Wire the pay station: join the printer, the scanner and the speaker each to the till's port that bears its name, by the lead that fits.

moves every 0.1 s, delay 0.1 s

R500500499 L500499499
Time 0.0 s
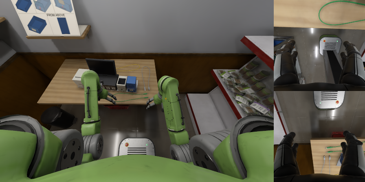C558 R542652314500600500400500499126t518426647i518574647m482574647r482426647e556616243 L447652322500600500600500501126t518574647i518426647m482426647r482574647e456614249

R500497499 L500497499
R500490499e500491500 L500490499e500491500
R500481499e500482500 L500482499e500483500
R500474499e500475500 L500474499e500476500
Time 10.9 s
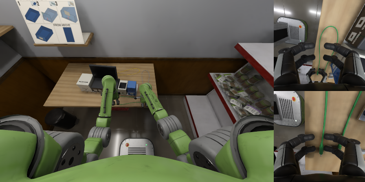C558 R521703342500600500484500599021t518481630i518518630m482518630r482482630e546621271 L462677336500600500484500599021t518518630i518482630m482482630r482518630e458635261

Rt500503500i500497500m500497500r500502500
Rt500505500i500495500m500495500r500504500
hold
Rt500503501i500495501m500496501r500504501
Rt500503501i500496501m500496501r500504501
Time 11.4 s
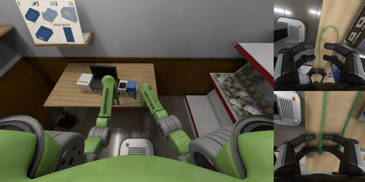C558 R521703342500600500484500599012t518486630i518514630m482514630r482486630e546621272 L462677336500600500484500599021t518518630i518482630m482482630r482518630e458635261

Ri500495501m500496501r500504501
Rt500503500i500495500m500495500r500505500
Rt500504500i500495500m500499500r500501500
Rt500504500i500495500r500499500
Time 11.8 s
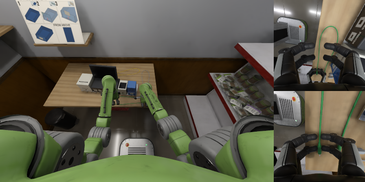C558 R521703342500600500484500599004t518489631i518509631m482512631r482488631e546621272 L462677336500600500484500599021t518518630i518482630m482482630r482518630e458635261

Rt500504500i500495500
Rt500504500i500495500
Rt500504500i500494500
Rt500500499i500498499m500498499r500501499
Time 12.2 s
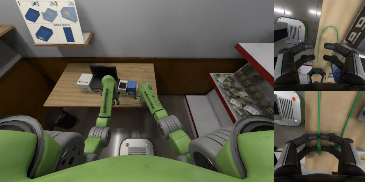C558 R521703343500600500484500599000t518492632i518507632m482512631r482487631e546621272 L462677336500600500484500599021t518518630i518482630m482482630r482518630e458635261

Rt500507495i500488493m500488494r500512494
Rt500513489i500479484m500479486r500521486
Rt500518486i500474478m500475480r500526481
R501500498t500517487i500474479m500476481r500525482
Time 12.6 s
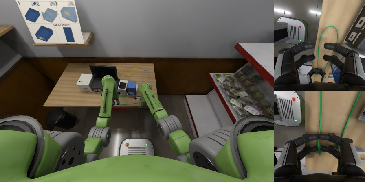C558 R521703342500600500484500599000t519492630i518506630m482509630r482489629e546621271 L462677336500600500484500599021t518518630i518482630m482482630r482518630e458635261

R502489498i500475480m500476483
R506477499500501500500r500524483 L503499498
R518470501500503500500 L514500498
R533471502500504500500 L528502499500499501500
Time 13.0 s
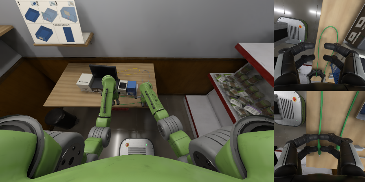C558 R524696342500600500486500599000t519493630i518506630m482509629r482489629e547619269 L464677335500600500484500599021t518518630i518482630m482482630r482518630e458634261

R544478502500505500500 L542503500500498501500
R551484502500506500500 L553504500500498500500
R553491502499505499500 L559504500500497500500
R553494501499503499500m500476482 L560505499
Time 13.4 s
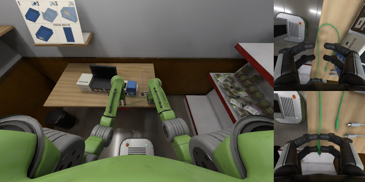C558 R541689344499600500492499600000t519493630i518506630m482509629r482489629e553617267 L480678336499600500482500598021t518518630i518482630m482482630r482518630e463633264

R548496500 L560504500500497499500
R542497499 L560505501500497499500
R533499499 L557508509500497499500
R525500499 L550512518500497499500
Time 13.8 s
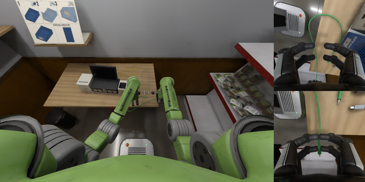C558 R561688344499600500494500600000t519493630i518506630m482509629r482489629e557617267 L508681338498600499477500597021t518518630i518482630m482482630r482518630e472631271

R513500499 L535514529500497499500
R504499500t500517487 L520515535501497499500
L507513533
L500509525
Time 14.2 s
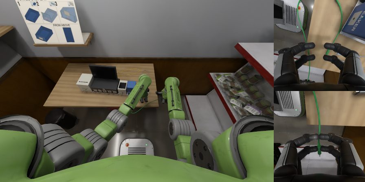C558 R564688344500600500494500600000t519493630i518506630m482509629r482489629e557617267 L518687349498600499474501596021t518518630i518482630m482482630r482518630e480626284

Ri500474479 L497504514501499499500
hold
Rr500525483 L499499500
hold
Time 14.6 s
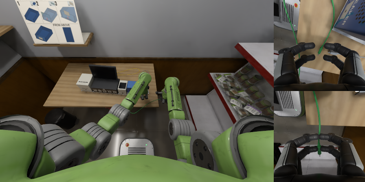C558 R565688344500600500494500600000t519493630i518506631m482509629r482489629e557617267 L518689354499600499473501596021t518518630i518482630m482482630r482518630e481624287

hold
L499511502500497499500t500503500i500498500m500498500r500502500e501494503
L499522505500494499500t500506500i500494500m500494500r500506500e502494507
L498527504500494500500
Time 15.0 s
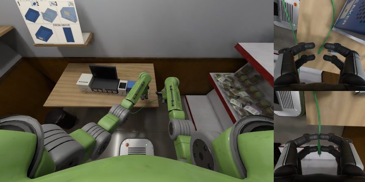C558 R564689344500600500494500600000t519493630i518506631m482509629r482489629e557617268 L518693355500600499470501595023t518520630i518481630m482481630r482519630e481624288

L499525503501496500500i500496500m500496500r500504500
L499519501
R500499498 L499514499501499500500
L499508497
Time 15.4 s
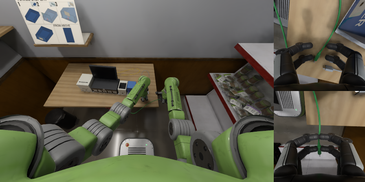C558 R564689344500600500494500600000t519493630i518506631m482509629r482489629e557617267 L518703356499600499465500594032t518524630i518476631m482476631r482524631e482624290

L499505495
L499503491
L500503486t500499501
L502503483
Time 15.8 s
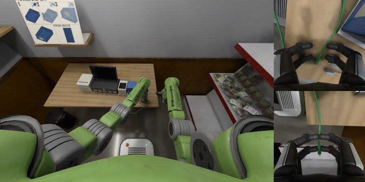C558 R565689344500600500494500600000t519493630i518506631m482509629r482489629e557617267 L518704354499600500465500594033t518525630i518476631m482476631r482524631e482626288

R499499499 L504503483
L503503488
L501503493
Lt500498501
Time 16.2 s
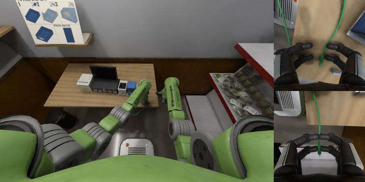C558 R565689344500600500494500600000t519493630i518506631m482509629r482489629e557617268 L520704351499600501465499594033t518525630i518476631m482476631r482524631e481627285

Lt500498502
hold
Lt500498502
hold
